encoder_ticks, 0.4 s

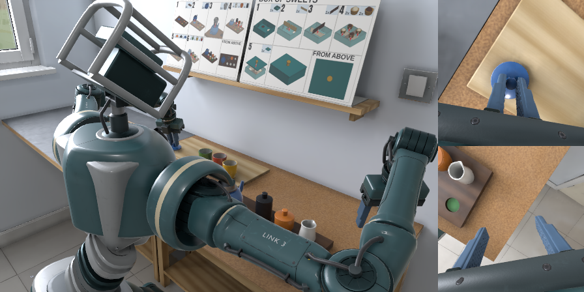R joints 73 94 -51 104 -75 99 -31, 363 -469 187, 19 18 -97, 70 -72 1, 72. L joints 109 63 -121 82 -88 66 39, 541 455 44, 25 8 -97, 35 -94 2, 16. Torso joints 265. Base. Camera -332 -639 631, 67 63 -40, 69 -72 1
2883,3120,1470,3226,1193,3170,1695,72,3290,2766,677,2978,1044,2796,2489,16,265,0,0,2048

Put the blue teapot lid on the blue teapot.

2882,3122,1468,3227,1194,3167,1694,72,3350,2768,672,2991,1059,2846,2489,9,266,0,0,2048
